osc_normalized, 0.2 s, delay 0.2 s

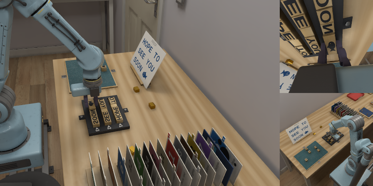R 400 -45 28, 1 0 -100, -100 -1 -1, 23. Camera 302 -829 632, 27 77 -58, 95 -30 5

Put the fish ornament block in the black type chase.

[0.000, -0.002, -0.007, 0.002, -0.010, -0.003, 0.52]
